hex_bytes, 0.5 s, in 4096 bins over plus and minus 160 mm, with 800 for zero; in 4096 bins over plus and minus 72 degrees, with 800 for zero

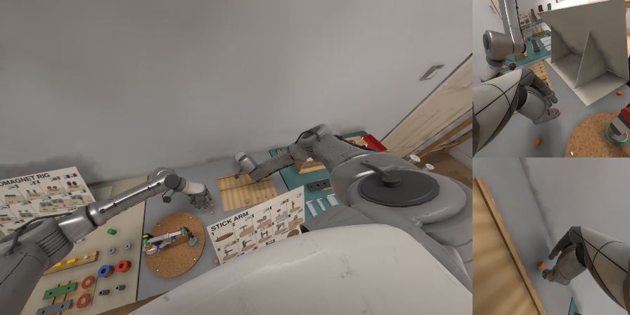R 51 818 583, 36 90 26, -58 -1 82, 13, tips 15 30 134, 16 72 135, 7 47 80, -11 43 71. L -163 734 278, 8 95 -30, -96 0 -28, 11, tips 16 -37 134, 25 -64 135, 7 -64 135, -11 -65 131. Base. Head -24 52. Camera 856, 0 79 61, 100 0 0

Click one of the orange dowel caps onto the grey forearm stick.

82F7FF81D7FB5FC7FFDFE800800800800800800800800800800800800800800800800800800E45800800800800800800800800800800800800800800800800800
